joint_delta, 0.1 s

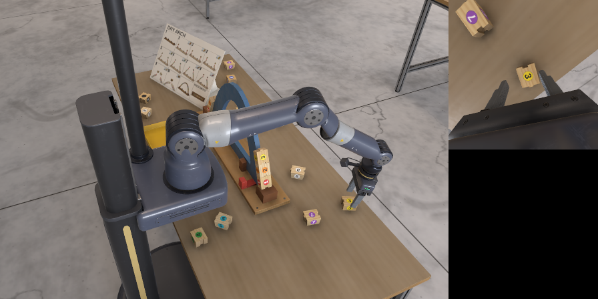R joints 16 84 38 2 68 9, 630 -153 64, -16 8 -98, 44 90 0, 66. Torso joints 588. Base. Camera -188 -872 1170, 29 68 -67, 92 -39 1

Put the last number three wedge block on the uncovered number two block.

R497516485499501499500 B500500500
